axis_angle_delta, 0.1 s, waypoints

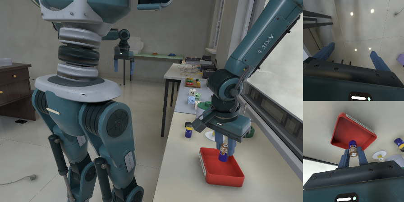R 111 -455 81, 32 -12 -94, 35 94 0, 25. L 464 218 168, 0 0 -100, 0 100 0, 110. Base. Camera -394 -492 369, 82 48 -33, 52 -85 6

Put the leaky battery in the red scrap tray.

right position: 0.0 0.0 -2.8; gripper: 0.0
left position: 0.0 0.0 0.0
base: 0.0 0.0 0.0
